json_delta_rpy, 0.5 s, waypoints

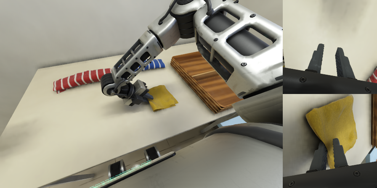R 350 -154 24, -2 -71 -70, -2 -70 71, 14. L 347 349 142, 0 -8 -100, 100 -3 0, 25. Base. Head -20 52. Camera 111 -26 399, 58 -21 -78, -34 -94 0

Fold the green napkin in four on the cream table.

{"right": {"position": {"x": 0.7, "y": 12.3, "z": 2.7}, "grip": 0.12}, "left": {"position": {"x": 0.1, "y": -0.1, "z": 0.1}, "rotation": {"roll": -0.5, "pitch": 0.1, "yaw": 0.0}}, "base": {"forward": 0.1, "left": 0.0, "turn_left": 0.0}}
